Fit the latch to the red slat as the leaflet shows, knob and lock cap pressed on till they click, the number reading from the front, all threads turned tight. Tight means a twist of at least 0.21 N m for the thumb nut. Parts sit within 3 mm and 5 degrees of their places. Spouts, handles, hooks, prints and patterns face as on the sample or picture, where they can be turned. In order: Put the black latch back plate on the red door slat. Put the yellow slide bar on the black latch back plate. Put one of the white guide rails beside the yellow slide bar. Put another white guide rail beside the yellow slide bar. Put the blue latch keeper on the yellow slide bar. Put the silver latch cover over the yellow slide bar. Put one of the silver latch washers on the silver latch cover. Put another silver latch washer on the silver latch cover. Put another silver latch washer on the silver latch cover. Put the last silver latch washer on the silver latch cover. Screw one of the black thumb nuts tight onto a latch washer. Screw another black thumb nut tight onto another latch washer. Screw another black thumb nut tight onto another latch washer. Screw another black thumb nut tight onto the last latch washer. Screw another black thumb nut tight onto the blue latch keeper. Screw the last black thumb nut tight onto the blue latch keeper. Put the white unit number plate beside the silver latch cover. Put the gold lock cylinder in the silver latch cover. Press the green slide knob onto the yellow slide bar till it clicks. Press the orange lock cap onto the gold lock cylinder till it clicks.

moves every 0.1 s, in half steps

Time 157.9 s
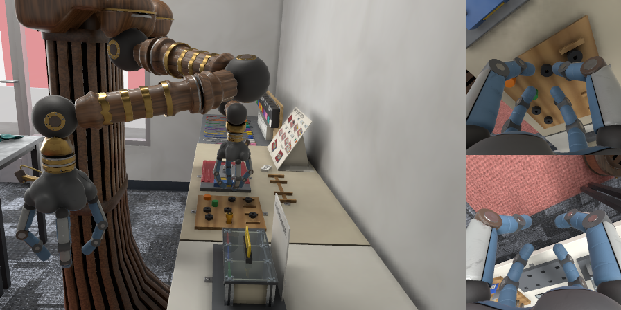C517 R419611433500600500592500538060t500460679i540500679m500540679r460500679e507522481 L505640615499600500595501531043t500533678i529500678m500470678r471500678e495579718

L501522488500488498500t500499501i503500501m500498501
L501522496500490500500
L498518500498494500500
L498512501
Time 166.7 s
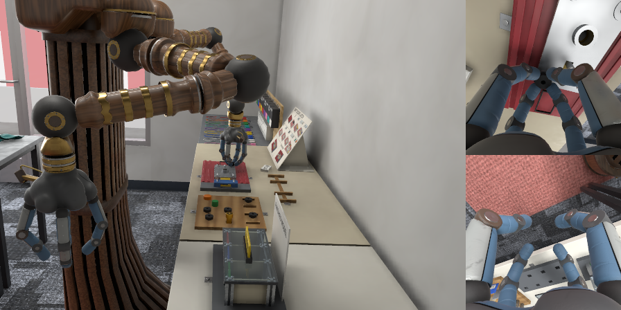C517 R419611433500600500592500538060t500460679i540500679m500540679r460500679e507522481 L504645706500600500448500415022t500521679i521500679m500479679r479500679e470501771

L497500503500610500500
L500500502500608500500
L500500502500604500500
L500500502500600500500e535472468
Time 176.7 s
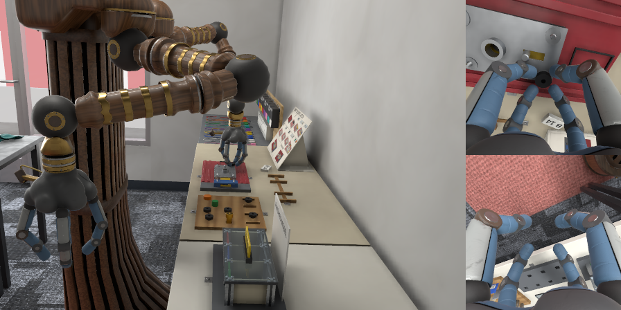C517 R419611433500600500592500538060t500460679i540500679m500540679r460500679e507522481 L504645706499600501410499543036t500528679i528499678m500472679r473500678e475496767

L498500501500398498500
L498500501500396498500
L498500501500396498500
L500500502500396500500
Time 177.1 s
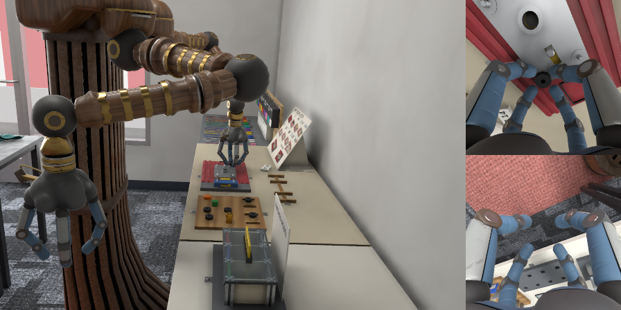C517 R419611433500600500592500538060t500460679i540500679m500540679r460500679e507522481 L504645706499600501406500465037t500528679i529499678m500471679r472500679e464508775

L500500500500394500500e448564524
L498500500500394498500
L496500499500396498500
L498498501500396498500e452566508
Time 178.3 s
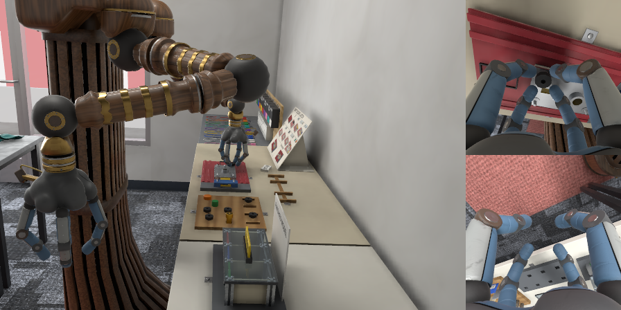C517 R419611433500600500592500538060t500460679i540500679m500540679r460500679e507522481 L504645706500600499593500464037t500528679i529499678m500471679r472500679e430553777

L498500500502396499500e462578470
L498498500500396500500
L498500500500396500500e465578460
L498500500502396500500
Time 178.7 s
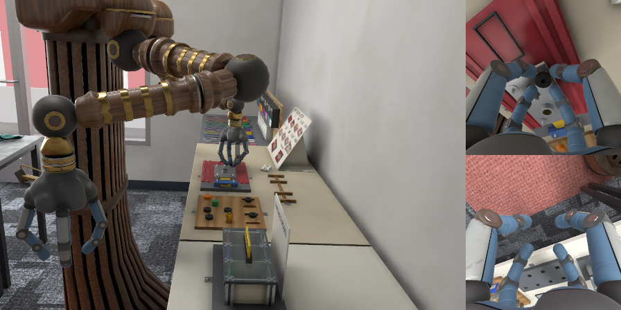C517 R419611433500600500592500538060t500460679i540500679m500540679r460500679e507522481 L504645706500600499591500542037t500528679i529499678m500471679r472500679e421570769

L498500500502396500500e470580447
L498500500502396500500
L498500500502396500500e475578436
L500500500500396500500
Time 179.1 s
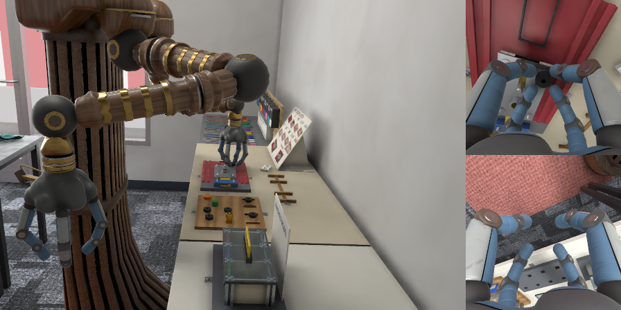C517 R419611433500600500592500538060t500460679i540500679m500540679r460500679e507522481 L504645706500600499532500595037t500528679i529499678m500471679r472500679e414588757

L500500500500396500500e482576423
L498500501502404500500
L498500501502440500500
L498500500502480500500
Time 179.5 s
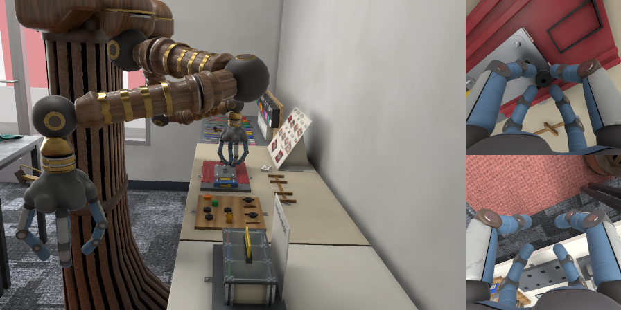C517 R419611433500600500592500538060t500460679i540500679m500540679r460500679e508522481 L504645706500600500476500597037t500528679i529499678m500471679r472500679e410601743

hold
hold
L498502501500504500500t500497500i498501500m500503500r502500500
L498504501500506500500t500495500i496501500m500505500r505500500e504484517
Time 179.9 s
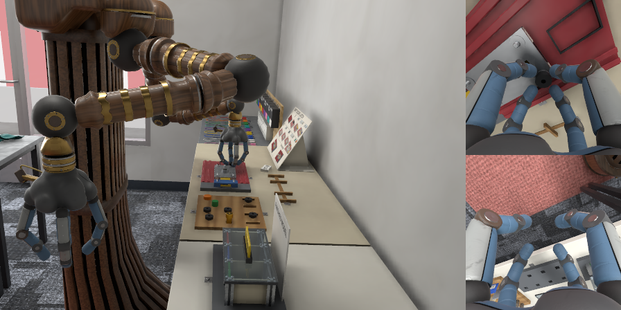C517 R419611433500600500592500538060t500460679i540500679m500540679r460500679e508522481 L504646706500600500478500597034t500527679i528500678m500473679r473500679e410601743

L498502501500506500500t500495500e507476529
L498500501500510500500t500495500i496500500m500505500r505500500e508478525
L500500500498522500500t500495500i496500500m500505500r505500500e505490514
L498500501498538500500t500500499i496500501m500505500r505500500
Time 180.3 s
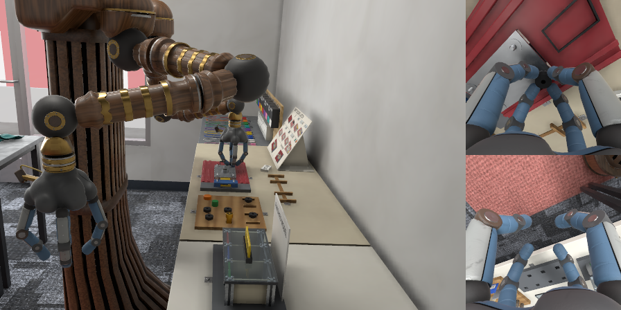C517 R419611433500600500592500538060t500460679i540500679m500540679r460500679e508522481 L505646706500600500491500600025t500523680i524500679m500478679r478500679e411596748

L498498501500566500500t500498499i499500500m500501499r501500499e513458545
L498498501500592500500t500492496i493500496m501508495r508499495
L498500501498602500500t500487494i486500491m501515491r516499491e528426569
L500500502498604500500t500484492i480501488m501521488r521499488
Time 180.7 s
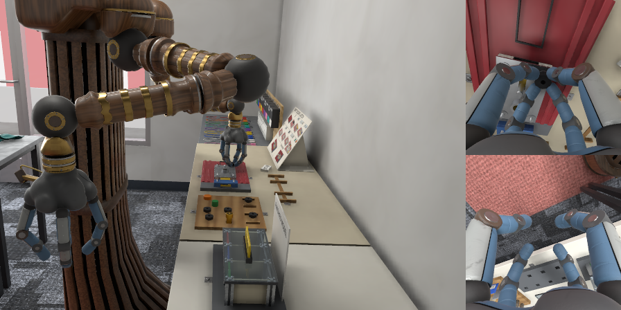C517 R419611433500600500592500538060t500460679i540500679m500540679r460500679e508522481 L505646706500600500556500583022t500521679i522499678m500479678r480500678e416584760

L498498501498606500500i481501489m501520489r519500489e535422556
L498498501498606500500t500486493
L498498501498604500500e539422543
L498496501498604500500i482502490
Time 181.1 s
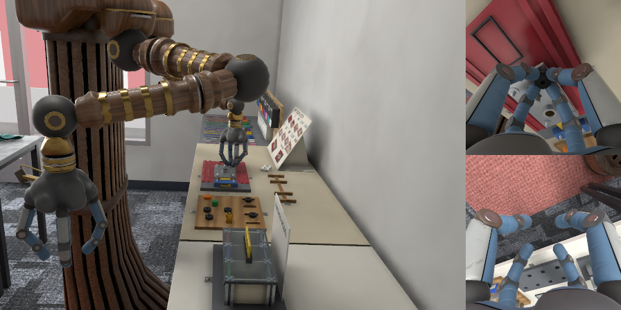C517 R419611433500600500592500538060t500460679i540500679m500540679r460500679e507522481 L504646706500600500599500516022t500520679i522499678m500479678r480500678e424566772

L498496501498604500500e542424531
L500498502500606500500
L500498502500606500500e546426522
L500496502498604500500
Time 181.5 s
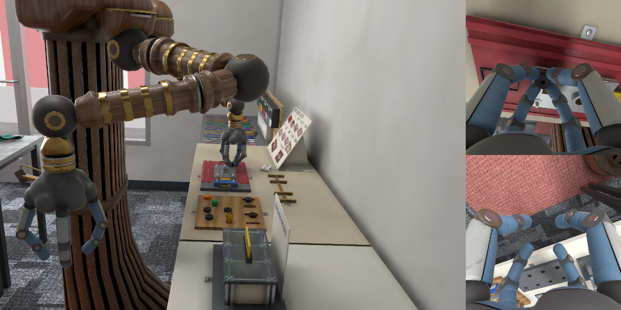C517 R419611433500600500592500538060t500460679i540500679m500540679r460500679e507522481 L504646706500600500580500440022t500520679i522499678m500479678r480500678e434549778

L500496502498604500500
L500498502500606500500e549430508
L500496502500606500500
L500496502500604500500
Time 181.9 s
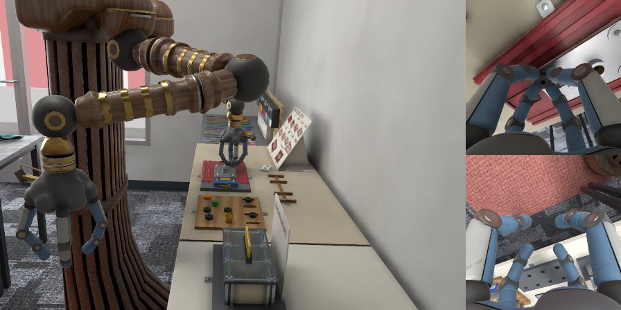C517 R419611433500600500592500538060t500460679i540500679m500540679r460500679e507522481 L504646706500600500512500401022t500520679i522499678m500479678r480500678e444533780

L500498502500604500500e553432495
L500496502498604500500
L500496500498606500500e549438488
L500496500500606500500
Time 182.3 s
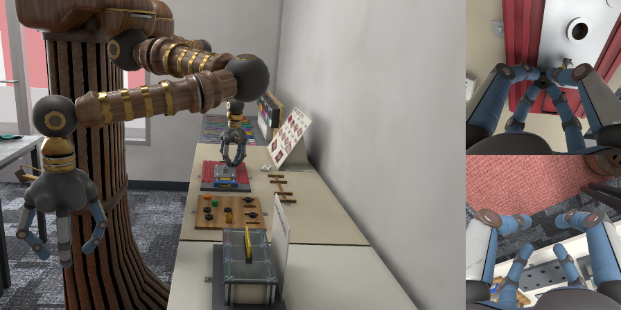C517 R419611433500600500592500538060t500460679i540500679m500540679r460500679e507522481 L504646706500600500436500423022t500521679i522500678m500479678r480500678e455519778

L500496500500606500500
L500496500500604500500
L500496500500604500500e553442472
L500496500500606500500
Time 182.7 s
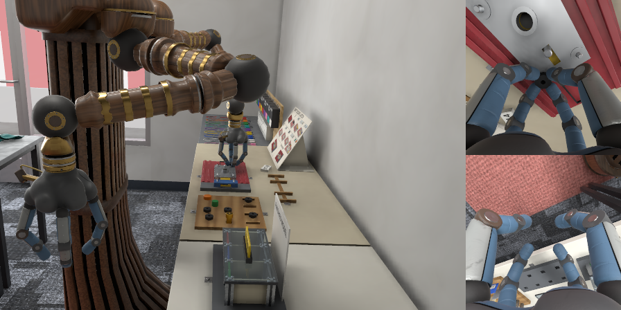C517 R419611433500600500592500538060t500460679i540500679m500540679r460500679e507522481 L504646706500600500400500492022t500521679i522500678m500479678r480500678e467505773

L500496500500606500500
L498496500500606500500
L498496500500604500500
L498496500500598500500
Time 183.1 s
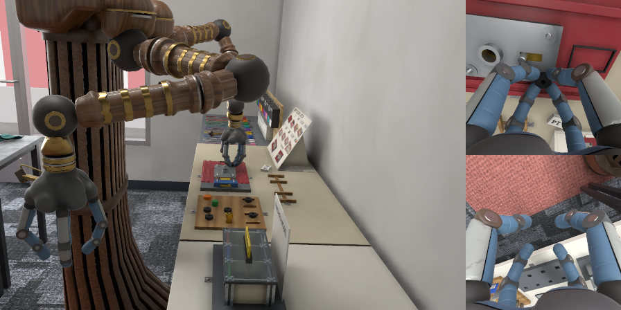C517 R419611433500600500592500538060t500460679i540500679m500540679r460500679e507522481 L504646706500600500425500566022t500521679i522500678m500479678r480500678e479493764

L498496500500560500500e533474469
L498496500500520500500
hold
hold
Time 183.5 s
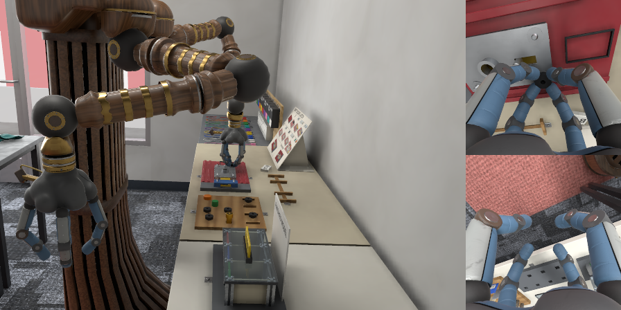C517 R419611433500600500592500538060t500460679i540500679m500540679r460500679e507522481 L505646706500600500438500578022t500521679i522500678m500479678r480500678e483489760

hold
hold
L498494500
Lt500486492m500520489r518500490
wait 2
L496494499500498500500t500493496i490501495m500510495r509500495e495504505
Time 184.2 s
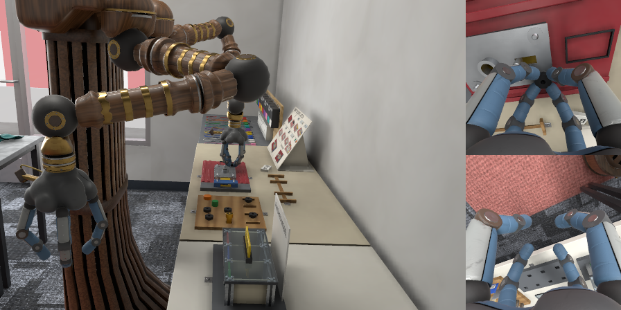C517 R419611433500600500592500538060t500460679i540500679m500540679r460500679e507522481 L505646706500600500438500578022t500521679i522500678m500479678r480500678e483489760

L496492499500496500500t500500501i499500500m500501500r501500500e486506513
L498492500500494500500t500501500i501500500m500499500r499500500e489506510
L498494500500490500500t500501499i502500499m500498499r499500499e495504505
L498496500500478500500t500501499i502500499m500498499r499500499
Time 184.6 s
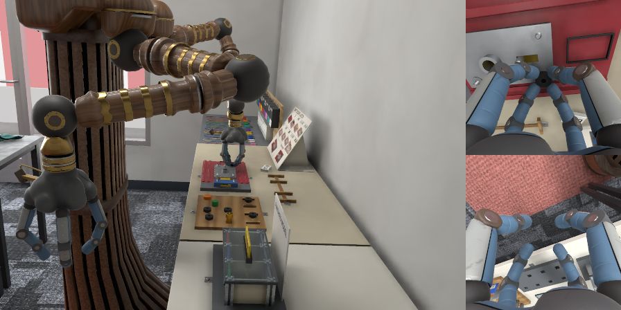C517 R419611433500600500592500538060t500460679i540500679m500540679r460500679e507522481 L505645706500600501434500575026t500524680i523500678m500478679r477500679e480491763

L498498501500462500500t500502499i503500500m500497500r498500499
L498500501500434500500t500505500i505500501m500495501r494500500
L498500501500410498500t500505500i503500501
L497500503500398498500t500503500i502500501m500497500r496500501
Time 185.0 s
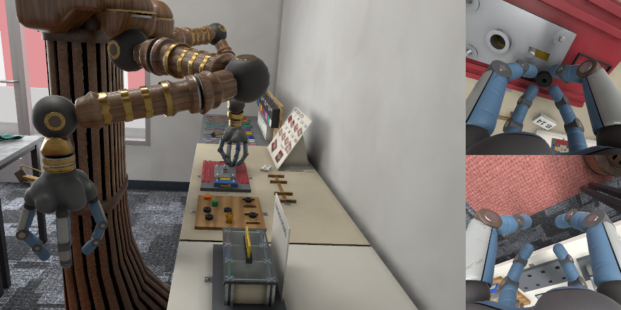C517 R419611433500600500592500538060t500460679i540500679m500540679r460500679e507522481 L505645706500600501407500536035t500528679i527500678m500473679r473500678e473498768

L496500501498394500500m500498500
L498500501500394500500i501500500e446564534
L498500501500396500500
L498502500500396498500
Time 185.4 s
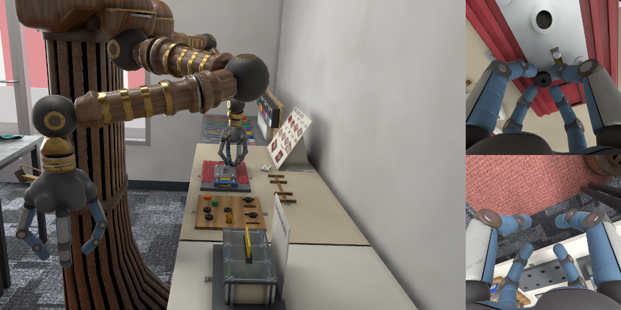C517 R419611433500600500592500538060t500460679i540500679m500540679r460500679e507522481 L504645706499600500410499457038t500529679i528500679m500472679r471500679e461511776

L498502500500396498500
L498500500500396500500e453564515
L498498501500396500500
L498498501500396498500e449570508
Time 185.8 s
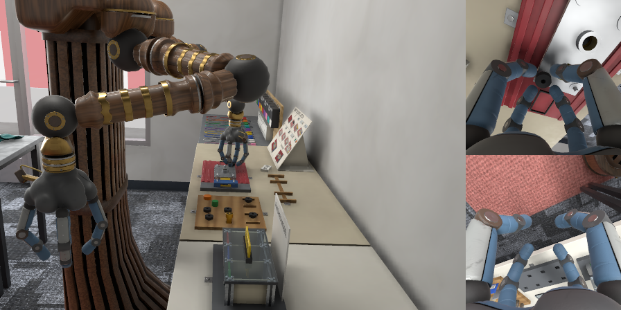C517 R419611433500600500592500538060t500460679i540500679m500540679r460500679e507522481 L504645706499600500478500403038t500529679i529500679m500471679r471500679e450525779

L498500500502396499500
L498500500500396500500
L498500501500396500500e454572494
L498500501500394500500
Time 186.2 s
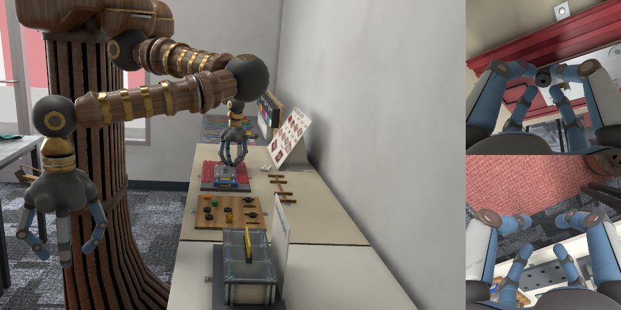C517 R419611433500600500592500538060t500460679i540500679m500540679r460500679e507522481 L504645706499600499555500416038t500529679i529500679m500471679r471500679e439540780

L498500500502396500500
L498500500502396500500e460578479
L498500500502396499500
L498500500502396499500
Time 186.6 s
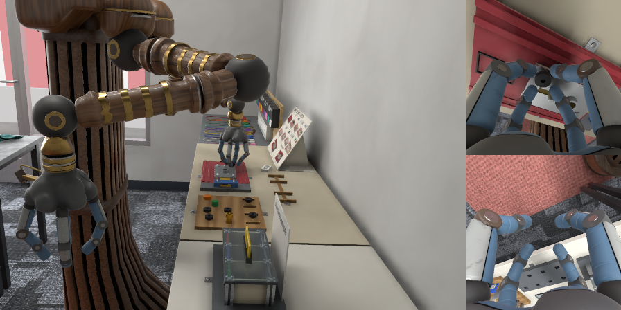C517 R419611433500600500592500538060t500460679i540500679m500540679r460500679e507522481 L504645706500600500598500481038t500529679i529500679m500471679r471500679e429557776

L498500500500396500500e461578465
L498500500500396500500
L498500501502396500500e466580454
L498500501502396500500
